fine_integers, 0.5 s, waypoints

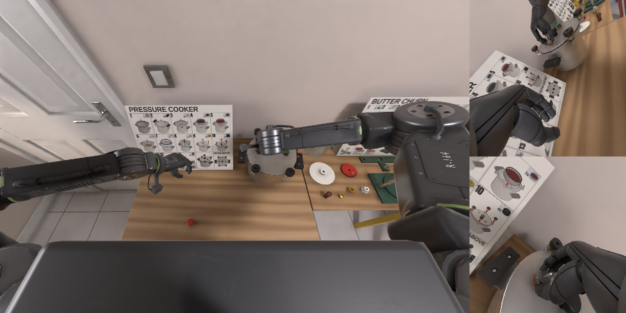R 480 -97 161, 0 0 -100, 100 -9 0, 17, tips 12 24 104, 20 54 105, 5 53 104, -8 36 47, -18 35 43. L 376 187 153, 0 -1 -100, -71 71 0, 16, tips 13 -25 105, 20 -54 106, 6 -54 106, -8 -33 56, -18 -33 50. Base. Head 0 58. Camera 122 1 678, 53 0 -85, 0 -100 0
47997,-9708,16059,-23181,-21173,-32,1709,1242,2417,10430,2014,5426,10502,498,5347,10440,-849,3576,4714,-1819,3504,4279,37605,18714,15298,12014,-28990,85,1590,1256,-2534,10470,2038,-5385,10582,560,-5383,10571,-829,-3336,5560,-1789,-3287,5001,0,0,0,-14,10121

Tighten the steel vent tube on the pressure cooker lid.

48055,-9749,16196,-12405,-28764,181,2515,1181,1936,10461,2060,5854,10507,495,5807,10446,-795,3471,4715,-1818,3399,4280,37651,18763,15277,12015,-28988,93,1625,1260,-2529,10470,2039,-5379,10583,562,-5465,10547,-856,-3344,5509,-1768,-3289,5006,-8,2,2,-12,10120
